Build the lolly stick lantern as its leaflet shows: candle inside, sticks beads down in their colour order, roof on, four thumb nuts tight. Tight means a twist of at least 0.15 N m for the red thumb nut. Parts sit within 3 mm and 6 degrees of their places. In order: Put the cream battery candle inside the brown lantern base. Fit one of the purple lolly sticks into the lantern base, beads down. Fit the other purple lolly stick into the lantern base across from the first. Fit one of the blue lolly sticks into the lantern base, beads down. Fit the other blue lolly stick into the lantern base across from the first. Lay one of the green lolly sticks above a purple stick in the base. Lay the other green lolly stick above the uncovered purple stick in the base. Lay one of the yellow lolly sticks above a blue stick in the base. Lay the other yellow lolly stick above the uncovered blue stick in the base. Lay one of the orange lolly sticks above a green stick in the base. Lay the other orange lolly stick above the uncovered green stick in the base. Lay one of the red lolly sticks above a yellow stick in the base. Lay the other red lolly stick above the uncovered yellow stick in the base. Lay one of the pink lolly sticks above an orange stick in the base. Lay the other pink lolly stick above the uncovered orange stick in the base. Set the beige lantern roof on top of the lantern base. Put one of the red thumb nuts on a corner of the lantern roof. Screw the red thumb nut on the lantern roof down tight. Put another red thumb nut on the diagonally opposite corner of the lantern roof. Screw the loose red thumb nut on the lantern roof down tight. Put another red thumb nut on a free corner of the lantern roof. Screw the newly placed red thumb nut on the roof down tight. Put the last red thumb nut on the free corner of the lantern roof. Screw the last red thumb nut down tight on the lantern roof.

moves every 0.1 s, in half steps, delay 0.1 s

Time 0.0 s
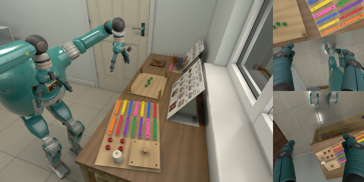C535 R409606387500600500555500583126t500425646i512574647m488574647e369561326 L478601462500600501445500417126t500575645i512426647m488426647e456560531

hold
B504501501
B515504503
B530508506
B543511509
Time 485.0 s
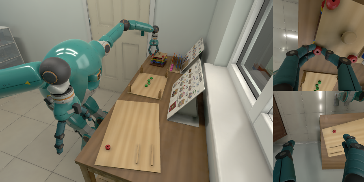C535 R450606337500600500531500595126t500425646i512574647m488574647e378568341 L547639616500600500598500481013t500515645i512486646m488484646e477568593

L500506500500524500500
L498506500500544500500
L498508500500554500500
L498506498500556502500
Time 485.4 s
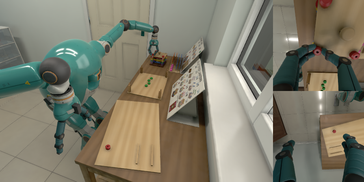C535 R450606337500600500531500595126t500425646i512574647m488574647e378568341 L547639616501600500593499465013t500515645i512486646m488484646e476568593

L498506498502556502500
L498506500500556500500
L498506500500556500500
L498506500500552500500
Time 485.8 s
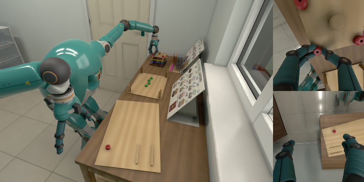C535 R450606337500600500531500595126t500425646i512574647m488574647e378568341 L547639615500600500570500429013t500515645i512486646m488484646e476568593

L498506500500532500500
L498506500500512500500
hold
hold
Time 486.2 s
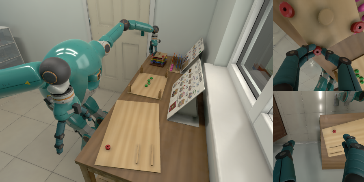C535 R450606337500600500531500595126t500425646i512574647m488574647e378568341 L547639615500600500550500414013t500515645i512486646m488484646e476568593

hold
hold
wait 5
L500508500500524502500
L498508500500546502500
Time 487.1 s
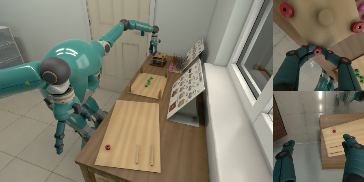C535 R450606337500600500531500595126t500425646i512574647m488574647e378568341 L547639615501600500550500413013t500515645i512486646m488484646e476567593

L498508500500554500500
L498508500500556500500
L498508500500556500500t500485494m500513495
L498508500500556500500
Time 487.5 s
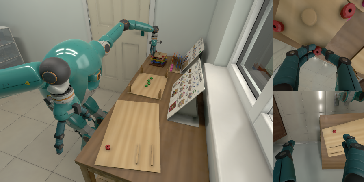C535 R450606337500600500531500595126t500425646i512574647m488574647e378568341 L546639615500600500509500400013t500515645i512486646m488484646e476568593

L498508500500558502500
L498508500500554502500
L498508500500532500500
L498508500500512500500
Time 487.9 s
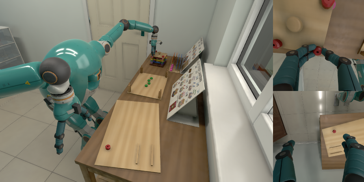C535 R450606337500600500531500595126t500425646i512574647m488574647e378568341 L546639615500600500470500405013t500515645i512486646m488484646e476567593

hold
hold
L498508500500524502500
L498508502500548502500
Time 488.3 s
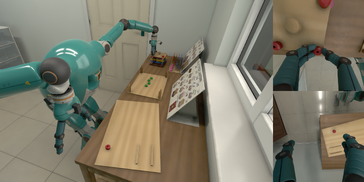C535 R450606337500600500531500595126t500425646i512574647m488574647e378568341 L546639615501600501465501406013t500515645i512485646m488484646e476567593

L498508502500556502500
L498508502500556500500
L498508502500556500500
L498508502500558500500
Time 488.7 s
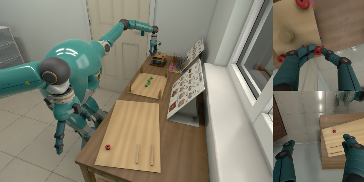C535 R450606337500600500531500595126t500425646i512574647m488574647e378568341 L546639615500600500435500424013t500515645i512485646m488484646e475567593

L498508502500558502500
L498508500500554502500
L500508500500534500500
Lt500483493i500514495m500510496
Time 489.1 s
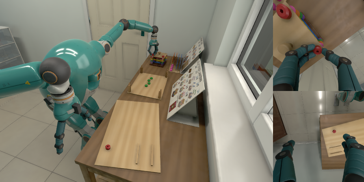C535 R450606337500600500531500595126t500425646i512574647m488574647e378568341 L545639616500600500409500459014t500516646i512483646m488486645e475567593

L501506496500504502500t500484493m500508497
hold
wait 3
L500502498t500487495i500511497m500506498
L500498500t500496498i500504499m500502499
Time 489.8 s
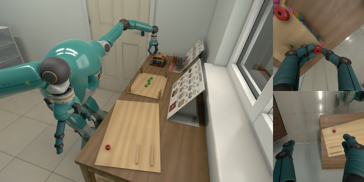C535 R450606337500600500531500595126t500425646i512574647m488574647e378568341 L545639616500600500407500462014t500516646i512483646m488487645e475567593

Lt500501500i500499500m500499500
Lt500502500i500498500m500498500
Lt500503500i500497500m500497500
Lt500504500i500496500m500496500
Lt500506500i500495500m500493501
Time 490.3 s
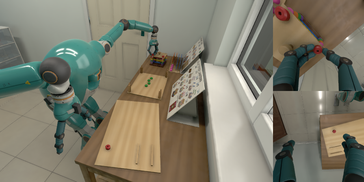C535 R450606337500600500531500595126t500425646i512574647m488574647e378568341 L545639616500600500407500462019t500519646i512481647m488484646e475567593

Li500497500m500492501
Li500499500m500496501
hold
L500498498
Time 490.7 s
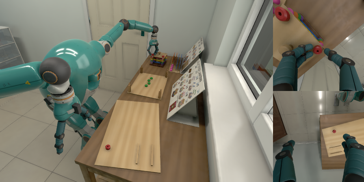C535 R450606337500600500531500595126t500425646i512574647m488574647e378568341 L545639616500600500407500462030t500524646i512477647m488477646e475567593

L503496496500496500500
L503498496500460500500
L500502498500414500500
L502502498500392500500
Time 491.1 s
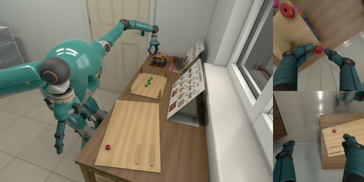C535 R450606337500600500531500595126t500425646i512574647m488574647e378568341 L546639615500600500418500443030t500524646i512477647m488477647e476567593

L502500498498386500500
L502500500498384500500
L502500500500384500500e499506504
L502500500500386502500
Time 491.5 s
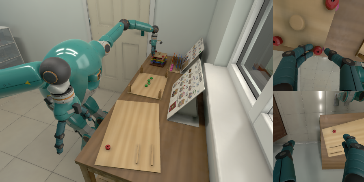C535 R450606337500600500531500595126t500425646i512574647m488574647e378568341 L546639615500600500490500400030t500524646i512477647m488477647e476567593

L502500500498384500500
L502500502500384500500
L502498500500384502500
L502500502498384502500
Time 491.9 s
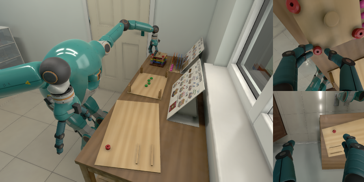C535 R450606337500600500531500595126t500425646i512574647m488574647e378568341 L547639615500600500570500429030t500524646i512477647m488477647e476568593

L500500502500384500500
L500500502500386500500
L500498502500384500500
L500500502498384500500
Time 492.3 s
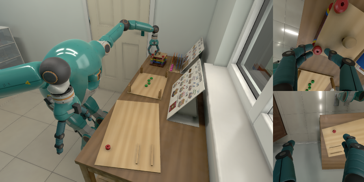C535 R450606337500600500531500595126t500425646i512574647m488574647e378568341 L547638616500600500600500509030t500524646i512477647m488477647e476568593

L500500502498388500500t500497500i500503500m500502500
L500500502500424502500t500494500i500505500m500505500
L500500500500470500500i500505500
Lt500494500i500505500m500505500
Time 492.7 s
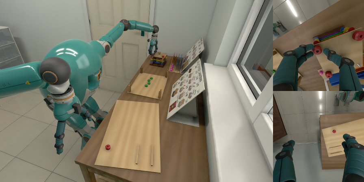C535 R450606337500600500531500595126t500425646i512574647m488574647e378568341 L547638616500600500573500568024t500521646i512480647m488480647e477568592

Lt500494500i500505500m500505500
Li500505500m500505500
Lt500494497i500504498m500504498
Lt500487494i500510496m500509496
Lt500485492i500511495m500511495
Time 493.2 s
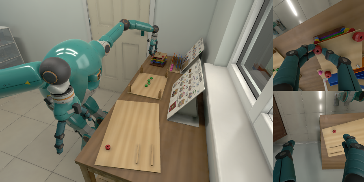C535 R450606337500600500531500595126t500425646i512574647m488574647e378568341 L546638616500600500572500569016t500517646i512484647m488484647e476567592

Lt500486494i500510496m500510496
Lt500484493i500512496m500512496
L500500500t500483493i500513496m500513496
L500502500i500513495
L500506500500510500500
L500508500500522500500
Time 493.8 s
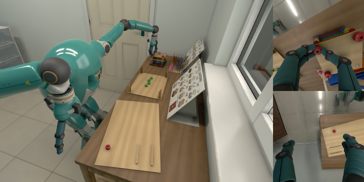C535 R450606337500600500531500595126t500425646i512574647m488574647e378568341 L547639616500600500573500569013t500515645i512485646m488485646e477567592

L500508500500526500500t500485494i500512496m500511496
L500508500500528502500
L500508500500528502500
L500508500500530500500
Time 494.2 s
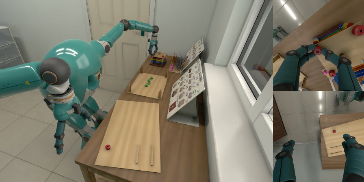C535 R450606337500600500531500595126t500425646i512574647m488574647e378568341 L547639616500600500583500555013t500515645i512484646m488485646e477568593

L498508500502530500500t500486494i500512496m500509497
L498508500502528500500
L500508502500520500500
Li500513495m500505498
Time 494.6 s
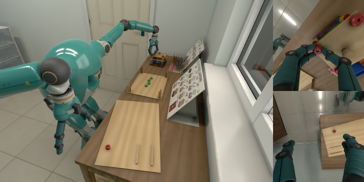C535 R450606337500600500531500595126t500425646i512574647m488574647e378568341 L547639615500600500593500537013t500516645i512483647m488487645e477568593

Li500512496
Li500513495
Lt500485493i500515495m500505498
L497506506500502500500t500484493m500506498
L497506506502512500500
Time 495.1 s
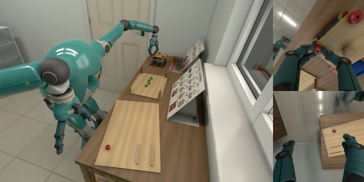C535 R450606337500600500531500595126t500425646i512574647m488574647e378568341 L547639615500600500594500534013t500515645i512483646m488488645e477568593

L497506506502524500500t500483493i500516495
L499506504500530500500
L499506504500532500500
L499506504502532500500t500485493i500515495m500504499
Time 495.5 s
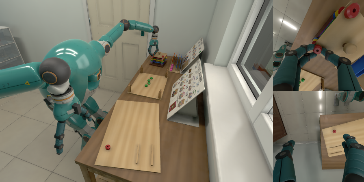C535 R450606337500600500531500595126t500425646i512574647m488574647e378568341 L547639615500600499598500517012t500515645i512482647m488489645e476568593

L499508506502532500500
L499508504500522500500t500486494i500515495m500502499
L499506504t500487494i500518493
hold
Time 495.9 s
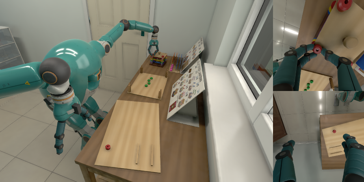C535 R450606337500600500531500595126t500425646i512574647m488574647e378568341 L546639615500600500600500500012t500514645i512481647m488489645e476568593

hold
Lt500486493i500519493m500503499
L499504504t500491497i500512497m500502500
L500500500t500498500i500502500m500501500
L500498500t500501500i500499500m500499500
L500498500t500502500i500498500m500497500
Lt500503500i500497500m500496500
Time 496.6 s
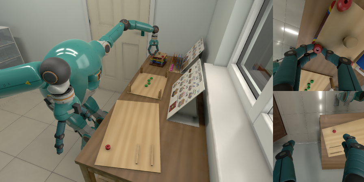C535 R450606337500600500531500595126t500425646i512574647m488574647e378568341 L546639615500600500600500500014t500515645i512480647m488489645e476567593

Lt500506499i500495499m500492500
Lt500507500m500490501
Lt500505500i500499500
Li500501500
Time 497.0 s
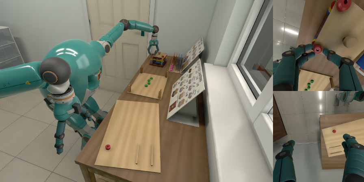C535 R450606337500600500531500595126t500425646i512574647m488574647e378568341 L546639615500600500600500499023t500520645i512477647m488484645e476567592

L499498504
L500498510500494500500
L498500508500466500500
L499502504500436500500t500501500
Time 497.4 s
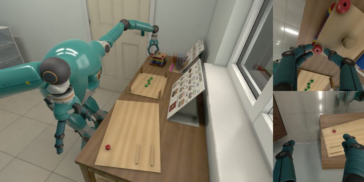C535 R450606337500600500531500595126t500425646i512574647m488574647e378568341 L546638616500600500600500501029t500523645i512476646m488477646e476568593

L500500500500424500500
L500500500500430500500t500496500i500505500m500504500
L500500502500458500500t500495500
L500500500t500494498i500504499m500504499
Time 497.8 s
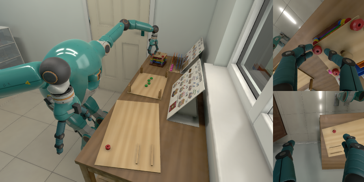C535 R450606337500600500531500595126t500425646i512574647m488574647e378568341 L546638617500600500587500550029t500523645i512477646m488477646e476567592

Lt500497500i500503500m500502500
Lt500496501i500504501m500503501
Lt500498501i500503501
Lt500496500i500505500m500504500
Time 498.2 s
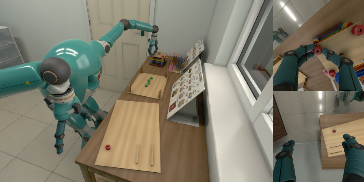C535 R450606337500600500531500595126t500425646i512574647m488574647e378568341 L546638617500600500584500555019t500518645i512482646m488481646e476567592

Lt500498499i500502499m500501499
Lt500490496i500508497m500507497
Lt500482492i500514494m500513495
Lt500481491i500516494m500514495
hold
L500500500
L500502500m500512496
L500504500500502500500i500514495
L500506500500512500500
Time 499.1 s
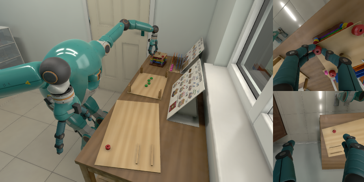C535 R450606337500600500531500595126t500425646i512574647m488574647e378568341 L546639617500600500584500554013t500515645i512485646m488485646e477567592

L500508500500524500500
L500510500500528500500
L500508500500528500500
L500508500500528502500t500484493m500511496
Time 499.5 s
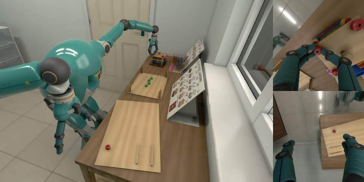C535 R450606337500600500531500595126t500425646i512574647m488574647e378568341 L546639617501600500591499543013t500515644i512484646m488485646e477567592

L498508500500530502500
L498508500500530500500
L500508500500528500500
L500508500500518500500
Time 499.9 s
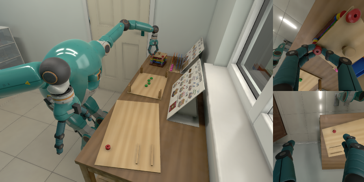C535 R450606337500600500531500595126t500425646i512574647m488574647e378568341 L546639616500600500597500526013t500515645i512484647m488485645e477568592

hold
hold
L498508502500516500500
L498508502500528500500
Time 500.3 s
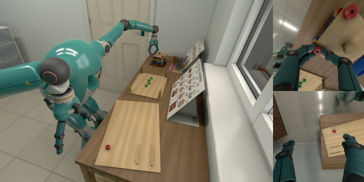C535 R450606337500600500531500595126t500425646i512574647m488574647e378568341 L546639616500600500599500517013t500515645i512484647m488485645e477568592

L500508502502532500500
L500508502502534500500
L500508502500534500500
L500508502500532502500
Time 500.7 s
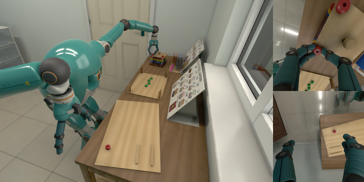C535 R450606337500600500531500595126t500425646i512574647m488574647e378568341 L546639616501600500600499496013t500515645i512484647m488485645e476567592

L500508502500520502500
Li500516493m500509497
hold
hold
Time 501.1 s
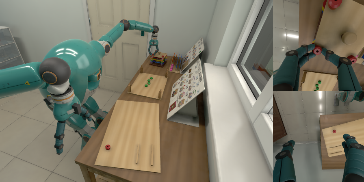C535 R450606337500600500531500595126t500425646i512574647m488574647e378568341 L546639616500600500598500482014t500515645i512483647m488486645e477568593

L499508504500526500500t500482492i500517493m500509497
L499508504500550500500
L499508504502558500500
L499508504502558498500t500481492i500519493
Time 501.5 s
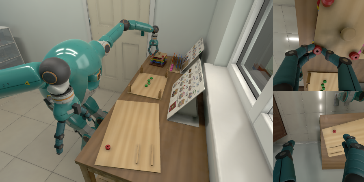C535 R450606337500600500531500595126t500425646i512574647m488574647e378568341 L546639616500600500594500465013t500515645i512483646m488487645e477568593

L501506504500558498500
L502506502500560500500i500518494m500504499
L502508500500560500500
L502508500500554500500t500483492m500501500
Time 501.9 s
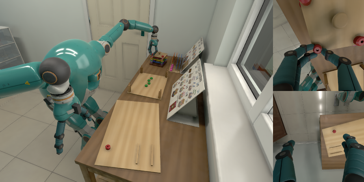C535 R450606337500600500531500595126t500425646i512574647m488574647e378568341 L546639616500600501571501429012t500514645i512481647m488490644e476567593

L504508503498534500500
L504508503498514500500t500487494i500519494m500498501
hold
Lt500488494i500518494
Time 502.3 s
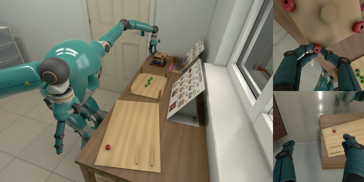C535 R450606337500600500531500595126t500425646i512574647m488574647e378568341 L545639616499600500551501414011t500513644i512480647m488491644e476567593

L504506501t500491496i500514496
L502502500t500497499i500505499
L500498500t500501500i500499500
L500496500t500502500i500498500m500498500
L502494500t500503500i500497500m500497500
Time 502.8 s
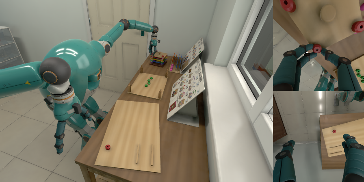C535 R450606337500600500531500595126t500425646i512574647m488574647e378568341 L545639616499600500550501413014t500515645i512478647m488489645e476567592

L502490500t500504500i500496500m500496500
L500490500t500510500i500493499m500488500
L500488500i500496500m500487501
L498488500i500500499m500491501
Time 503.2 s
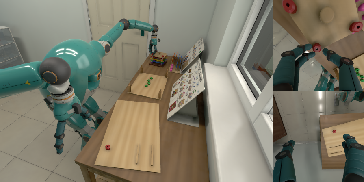C535 R450606337500600500531500595126t500425646i512574647m488574647e378568341 L545637616500600500550500413027t500521645i512473647m488482645e476566592

L498492500i500503500
L500496500
hold
L500498500
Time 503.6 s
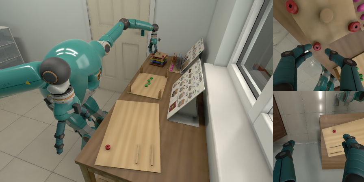C535 R450606337500600500531500595126t500425646i512574647m488574647e378568341 L545635616500600500550500413033t500526645i512475647m488476646e475566592

hold
Lt500500501
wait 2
L505506505t500497500i500503500m500502500
L508510510t500495499i500504500m500503500
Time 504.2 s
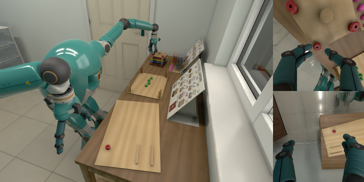C535 R450606337500600500531500595126t500425646i512574647m488574647e378568341 L545635616500600500550500413033t500526646i512475647m488476646e475565592

L505514507t500498500i500502500m500502500
L502516502t500495499i500503499m500503500
L500510500t500501500i500500499m500501500
Lt500501500i500499500
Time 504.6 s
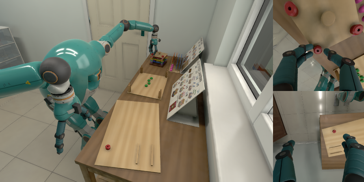C535 R450606337500600500531500595126t500425646i512574647m488574647e378568341 L546638617500600500550500413027t500522645i512478647m488478646e477569593

Li500499500m500499500
hold
L500500500500496498500
L500502500500474498500
